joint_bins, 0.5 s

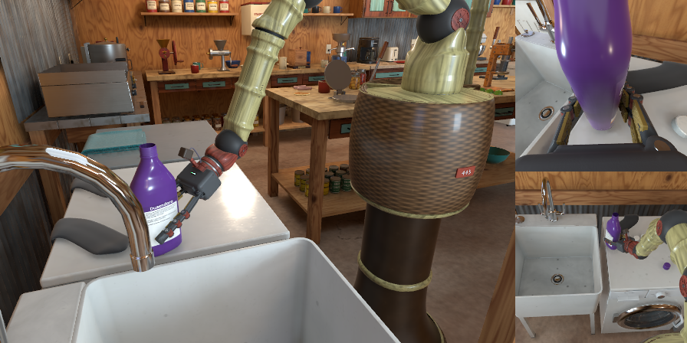R joints 92 53 39 66 139 42 16, 127 -806 54, 41 -76 -51, -88 -48 -1, 59. Torso joints 402. Camera 832 -795 463, -88 29 -38, 32 95 -1

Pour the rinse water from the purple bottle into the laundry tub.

128 128 128 128 128 128 128 97 128
